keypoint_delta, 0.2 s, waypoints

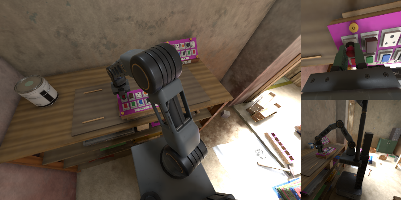R -166 574 439, -1 100 0, 96 1 28, 20. Base. Camera 677, 0 82 57, 100 0 0

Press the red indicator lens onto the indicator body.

R500504500519500505481500494 B500500500
